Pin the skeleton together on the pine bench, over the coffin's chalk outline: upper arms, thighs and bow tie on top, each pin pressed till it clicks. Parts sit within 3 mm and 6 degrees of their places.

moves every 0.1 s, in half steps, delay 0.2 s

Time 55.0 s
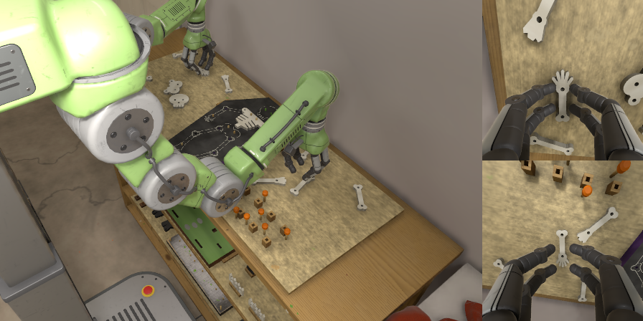C547 R544705434500600500424500565021t518482647i518519646m482519647r482482646e489670388 L468719568500600500425500434019t518517647i518482647m482482646r482518646e430649500

Lm500505500r500496500
Li500501500r500496500
Lm500504500r500496500
Lt500497499i500505498m500504498r500496498
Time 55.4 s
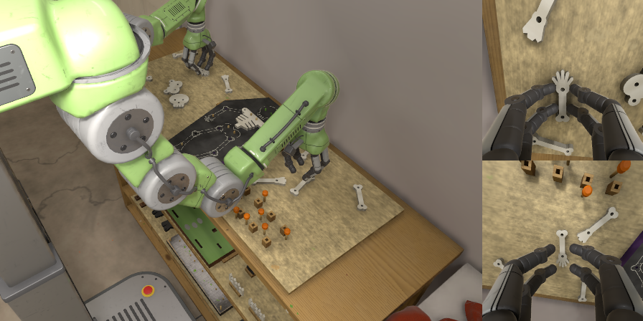C547 R544705434500600500424500565021t518482647i518519646m482519647r482482646e489670388 L468719568500600500425500434020t518518646i518482647m482487647r482513647e430649500

Li500506498
hold
Li500504499
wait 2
L499496498
L499492498
L499488498
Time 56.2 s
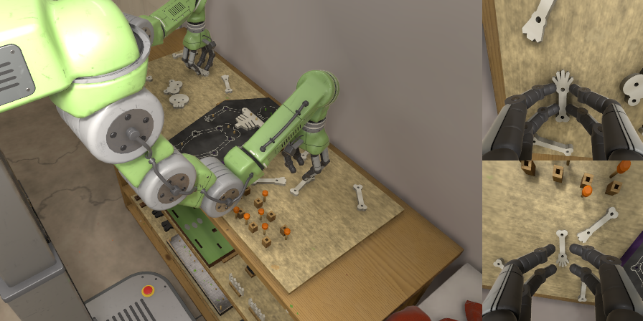C547 R544705434500600500424500565021t518482647i518519646m482519647r482482646e489670388 L468719568500600500425500434018t518517646i518483646m482488646r482513646e430649500

L499488498
L499490498
hold
L499496496
